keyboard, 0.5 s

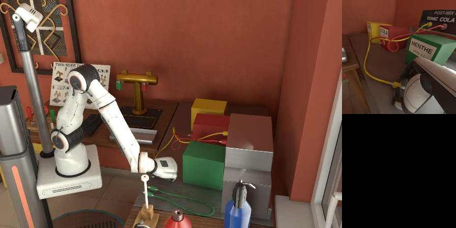R -61 1073 1353, -11 89 44, 93 -6 36, 3, tips 26 49 153, 26 82 156, 9 64 88, -14 61 79, -32 60 71. Base. Camera 1072, -1 48 88, 100 2 0

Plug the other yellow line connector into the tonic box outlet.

> d1 f1 s1 x3 thumb -1 -6 6 index -1 6 6
